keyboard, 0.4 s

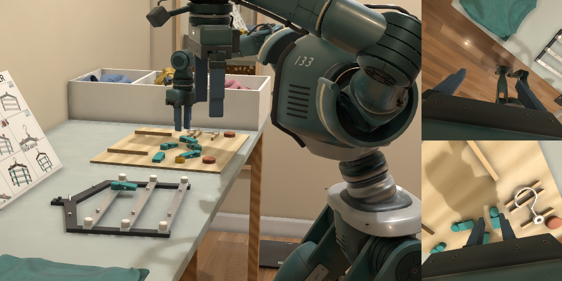R -80 498 2125, 0 100 0, 63 0 78, 31. L -1 210 1069, 0 100 0, -20 0 98, 110. Base. Camera 556, 0 25 97, 100 -2 0

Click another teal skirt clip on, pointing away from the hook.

R> d2 f1 w6 e1
